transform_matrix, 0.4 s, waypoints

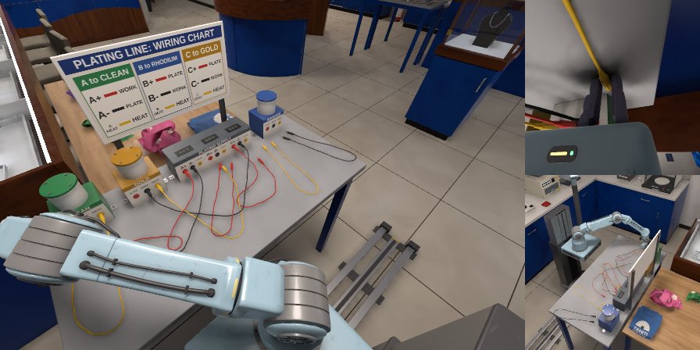R 650 386 16, 27 -4 -96, 15 99 0, 15. Base. Camera 1 132 715, 52 -45 -73, -65 -76 0
matrix: -0.952 0.145 0.269 0.650 0.141 0.989 -0.037 0.386 -0.271 0.002 -0.962 0.016; gripper: 0.015
base: 0.000 0.000 0.000

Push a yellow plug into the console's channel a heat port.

matrix: -0.952 0.145 0.268 0.650 0.141 0.989 -0.037 0.386 -0.271 0.002 -0.963 0.016; gripper: 0.000
